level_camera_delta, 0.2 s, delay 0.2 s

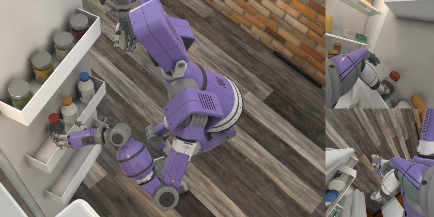R -76 1208 1048, -16 61 -77, 46 74 49, 71, tips 15 4 125, 21 90 125, 4 90 125, -12 91 122. L -261 1265 680, -64 50 58, 73 17 67, 82, tips 15 2 124, 21 -95 125, 4 -95 125, -12 -96 122. Camera 2307, 7 85 53, 100 -8 0

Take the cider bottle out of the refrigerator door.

R500500500500500500501t500500500i500500500m500500500r500499500 L488521511500500500499t500500501i500500500r500500500
